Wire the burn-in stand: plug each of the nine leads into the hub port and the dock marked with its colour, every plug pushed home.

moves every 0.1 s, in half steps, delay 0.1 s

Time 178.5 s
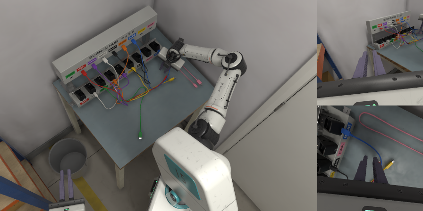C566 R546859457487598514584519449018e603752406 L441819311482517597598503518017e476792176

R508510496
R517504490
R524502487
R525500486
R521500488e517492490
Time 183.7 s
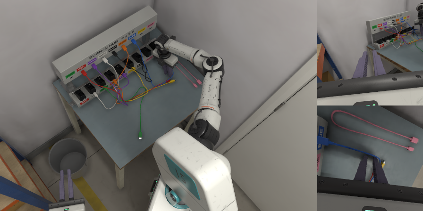C566 R555863453523597490571476434018e589768411 L441819311482517597598503518017e476792176

R521500478500520500500
R517500480500518500500
R510500485498512499500
R506500492500506500500
hold
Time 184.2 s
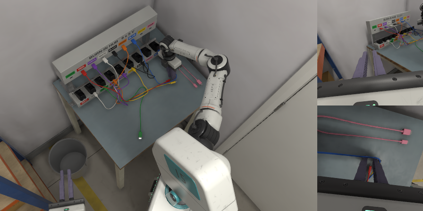C566 R559863449522597487561476424017e593764410 L441819311482517597598503518017e476792176

hold
R501500498498500499500
hold
hold
R501502498502500504500
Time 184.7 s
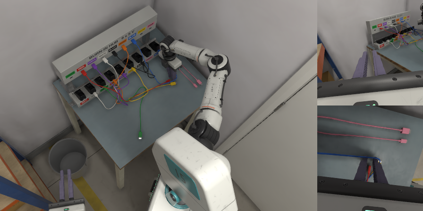C566 R560863449522597487560476424017e593764410 L441819312482517597598503518017e476792176

R501502498504500508500
R499502494506502512500
R493502490508502516500
R484502484506500512500
R479502478504500505500
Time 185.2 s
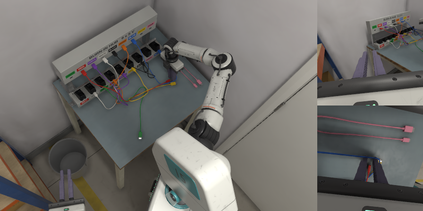C566 R559863447512599492561486422017e598757409 L441819311482517597598503518017e476792176

R473502476
R473504476499500502500
R480504483
R488504489
hold
